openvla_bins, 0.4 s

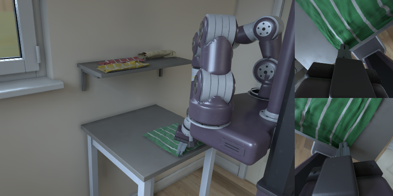R 288 200 1228, -32 83 46, 23 -40 89, 2. L 147 238 1112, -22 80 57, 95 31 -7, 2. Base. Camera 1407, 5 -94 -35

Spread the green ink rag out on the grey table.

128 130 131 128 128 128 76 126 130 129 128 129 128 75 128 128 128
